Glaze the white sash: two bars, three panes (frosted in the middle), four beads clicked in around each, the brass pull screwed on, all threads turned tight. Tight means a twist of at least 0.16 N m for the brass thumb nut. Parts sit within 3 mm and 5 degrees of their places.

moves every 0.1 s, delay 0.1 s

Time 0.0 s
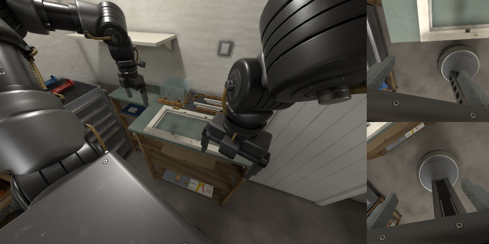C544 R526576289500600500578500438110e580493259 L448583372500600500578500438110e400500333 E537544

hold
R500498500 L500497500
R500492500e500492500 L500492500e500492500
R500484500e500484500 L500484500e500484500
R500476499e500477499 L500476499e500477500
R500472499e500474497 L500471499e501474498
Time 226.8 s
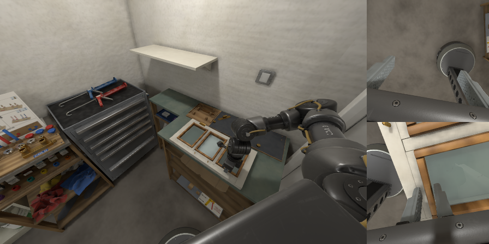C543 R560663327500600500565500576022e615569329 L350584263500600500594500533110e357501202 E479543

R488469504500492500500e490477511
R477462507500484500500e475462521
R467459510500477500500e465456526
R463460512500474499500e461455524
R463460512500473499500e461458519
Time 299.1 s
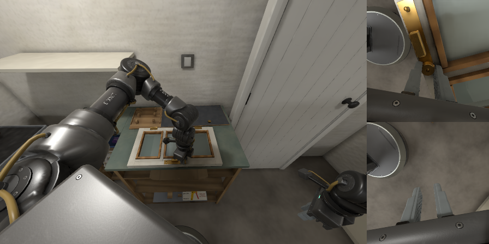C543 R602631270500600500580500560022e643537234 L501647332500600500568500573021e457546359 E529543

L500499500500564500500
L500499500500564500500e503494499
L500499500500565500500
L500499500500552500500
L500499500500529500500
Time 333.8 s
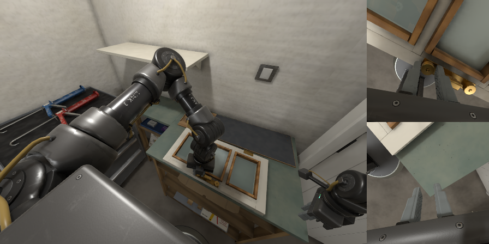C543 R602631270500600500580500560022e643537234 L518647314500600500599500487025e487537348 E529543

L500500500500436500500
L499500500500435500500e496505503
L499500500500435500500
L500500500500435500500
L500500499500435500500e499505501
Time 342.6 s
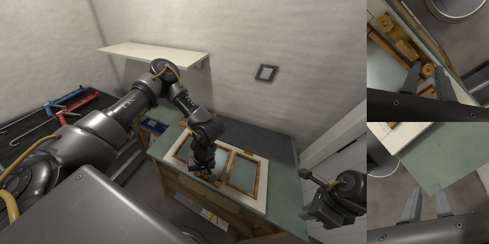C543 R602631270500600500580500560022e643537233 L518647314500600500402500479026e483545352 E529543

L499500500500435500500
L499500500500435500500
L500500500500434500500e500504500
L500499500500435500500
L500500499500435500500
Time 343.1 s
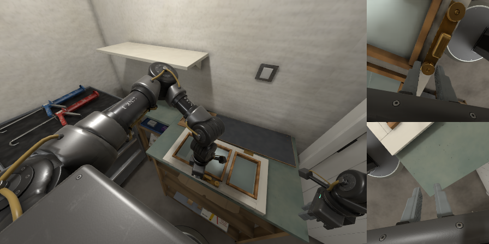C543 R602631270500600500580500560022e643537233 L518647314500600500476500403026e481548353 E529543

L500500499500449500500
L500500500500472500500
hold
hold
hold
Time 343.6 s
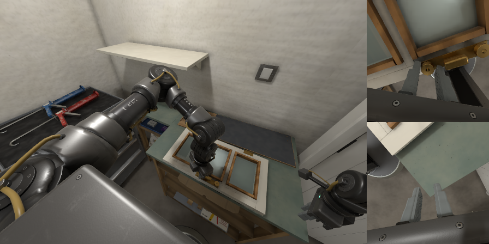C543 R602631270500600500580500560022e643537234 L518647314500600500544500410026e481550353 E529543

L500500500500500500490
hold
hold
hold
L500500500500514500500
L500500500500537500492e502494499
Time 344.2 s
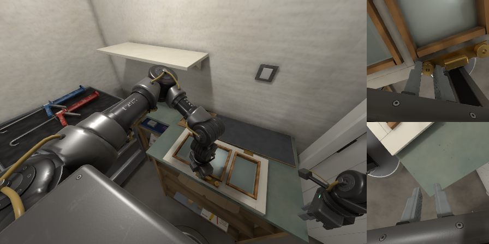C543 R602631270500600500580500560022e643537234 L518647314500600500544500410021e481550353 E529543

L500500500500556500500
L500500500500564500500
L500500500500565500500e503494498
L500500500500565500500
L500500500500564500500
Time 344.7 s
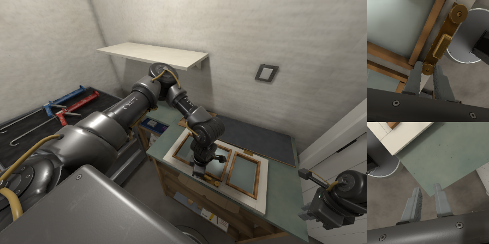C543 R602631270500600500580500560022e643537234 L518647314500600500459500409020e482548352 E529543

L500500500500565500500
L500500501500565500500e504493497
L500500501500565500500
L500500501500565500500
L500500501500565500500
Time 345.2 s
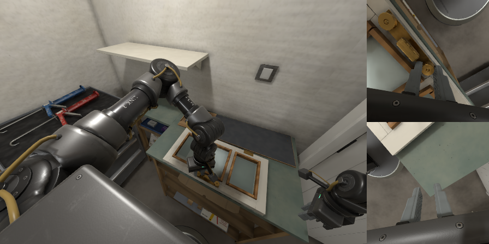C543 R603631270500600500580500560022e644537234 L518647314500600500400500495020e483545352 E529543

L501500501500564500500e503494498
L501500501500565500500
L501500501500565499500
L501500500500566499500e504493497
L501500500500565499500
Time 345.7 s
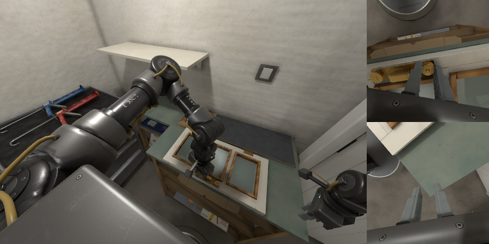C543 R603631270500600500580500560022e644537234 L518647314500600500451500587020e484543351 E529543

L501500500500565500500
L501500500500564500500
L501500500500564499500e502495498
L501500500500565499500
L501500500500566500500
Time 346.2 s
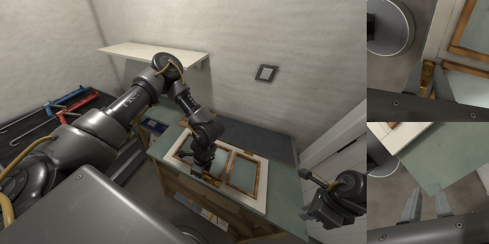C543 R602631270500600500580500560022e643537234 L518647314500600500556500583020e485540350 E529543

L501500500500565500500e504494497
L501500500500565500500
L501500500500565500500
L500500499500565500500e504494497
L500500499500551500500
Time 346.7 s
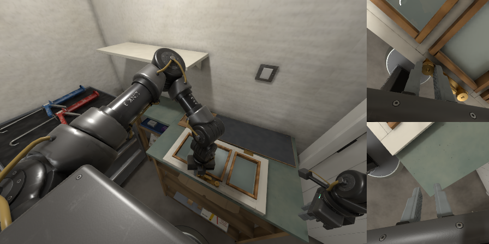C543 R602631270500600500580500560022e644537234 L518647314500600500599500486020e487537349 E529543

L500500500500529500500
hold
hold
hold
L500500500500500500510
L500500500500500500505
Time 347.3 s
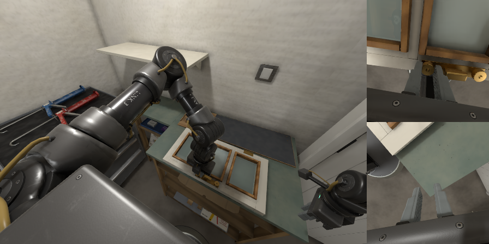C543 R602631270500600500580500560022e643537234 L518647314500600500582500443020e488536348 E529543

hold
hold
L500500500500486500500
L500499500500463500500
L500499500500444500500e496503503
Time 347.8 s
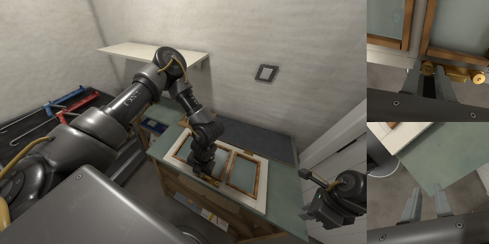C543 R602631270500600500580500560022e643537234 L518647314500600500588500453025e487536348 E529543

L500500500500436500500
L500500500500435500500e498503502
L500500499500435500500
L500500500500435500500
L499501500500435500500
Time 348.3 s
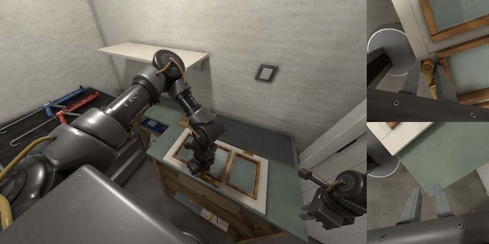C543 R602631270500600500580500560022e643537234 L518647314500600500577500564025e486539349 E529543

L500500500500435500500e497504502
L499500500500436500500
L500499500500435500500
L500500500500436500500
L500500500501435500500e498504502
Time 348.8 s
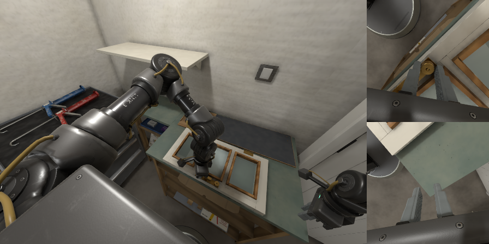C543 R602631270500600500580500560022e643537234 L518647314500600499476501597025e483542351 E529543

L500500500501436500500
L500500499500435500500
L500500499500434500500e498504502
L500500500500435500500
L500499500500436500500
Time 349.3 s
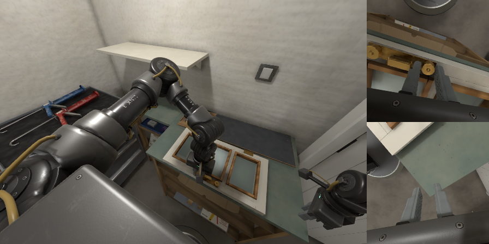C543 R602631270500600500580500560022e643537233 L518647314500600500406500533025e483544352 E529543

L500500500500435500500e497505502
L499500500500434500500
L500500500500434500500
L500500500500435500500e499504501
L500500500500436500500
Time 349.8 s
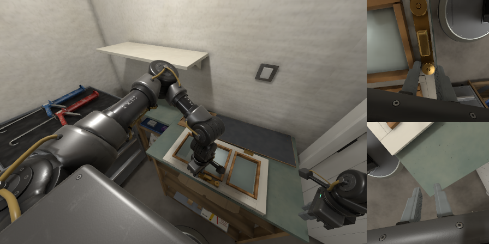C543 R602631270500600500580500560022e643537233 L518646314500600500437500423025e482547352 E529543

L500500500500435500500
L500500500500436500500e497505502
L500500500500435500500
L500500500500448500500
L499500499500472500500
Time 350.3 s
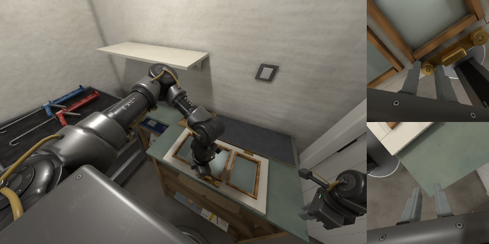C543 R602631270500600500580500560022e643537233 L518646314500600500530500405025e481549353 E529543

hold
hold
L500500500
L500500500500500500490
hold
hold
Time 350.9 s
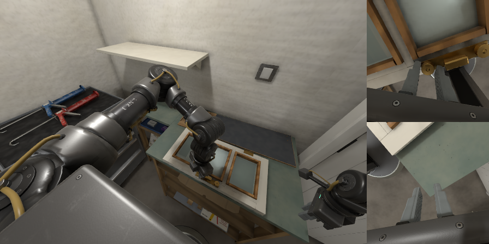C543 R602631270500600500580500560022e643537233 L518646314500600500544500410021e481550353 E529543

hold
L500500500500504500500
L500500500500525500500e501494500
L500500500500548500494
L500500500500561500500
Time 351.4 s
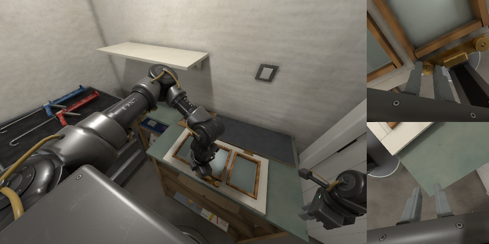C543 R602631270500600500580500560022e643537233 L518647314500600500524500403020e481550353 E529543

L500500500500564500500
L500500500500565500500e503493498
L500500500500565500500
L500500500500565500500
L500500501500565500500
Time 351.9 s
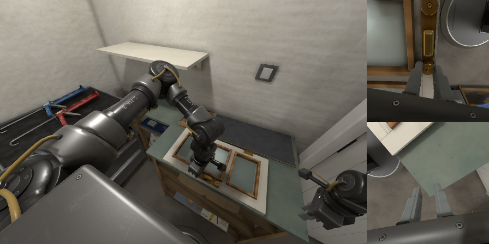C543 R602631270500600500580500560022e643537234 L518647314500600500418500443020e482546352 E529543

L500500501500565500500e503493498
L500500501500565500500
L500500501500565500500
L501500501500565500500
L501500501500565500500e503493498
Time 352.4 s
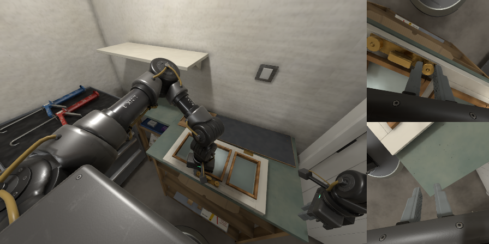C543 R602631270500600500580500560022e643537234 L518647314500600500408500539020e483545352 E529543

L501500501500565499500
L501500501500565499500
L501500500500565499500e503493498
L501500500500565499500
L501500500500565499500
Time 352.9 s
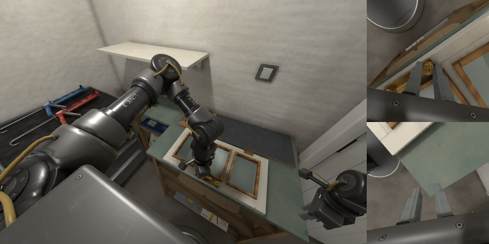C543 R603631270500600500580500560022e644537233 L518647314500600500494500600020e484542351 E529543

L501500500500565500500
L501500500500565500500e503493498
L501500500500565500500
L501500500500564499500
L501500500500565499500e502493498
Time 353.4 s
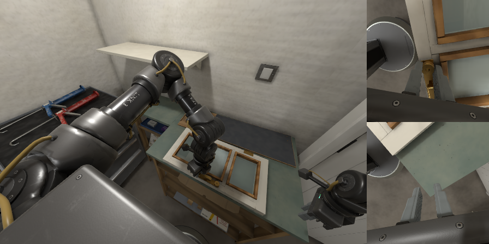C543 R603631270500600500580500560022e644537234 L518647314499600500587500550019e486539349 E529543

L501500500500565500500
L501500500500565500500
L500499500500560500500
L500499500500540500500
L500499500500517500500
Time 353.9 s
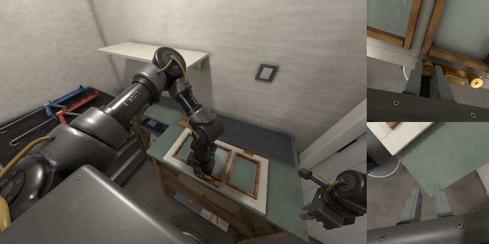C543 R602631270500600500580500560022e643537234 L518647314500600500586500449019e487536348 E529543

Le502496498
hold
hold
hold
hold
hold
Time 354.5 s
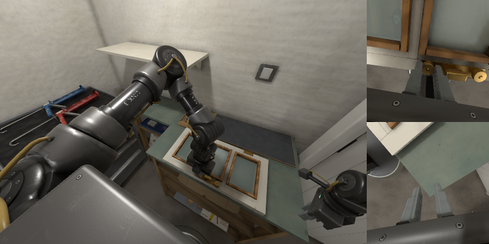C543 R602631270500600500580500560022e643537233 L518647314500600500582500443019e488535348 E529543

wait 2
L500498500500500500510
L500498500500500500506
hold
L500499500
L500500500500488500500
L500500500500465500500
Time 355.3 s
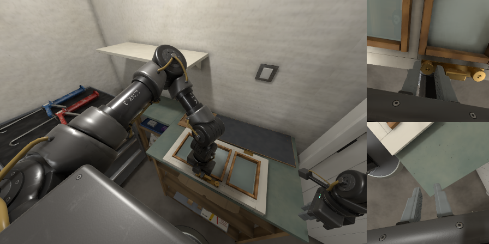C543 R602631270500600500580500560022e643537234 L518646314500600500583500444025e488535348 E529543

L499500499500447500500
L499500499500439500500e498505502
L500500500500438500500
L500500500500438500500
L500500500500438500500e496505503
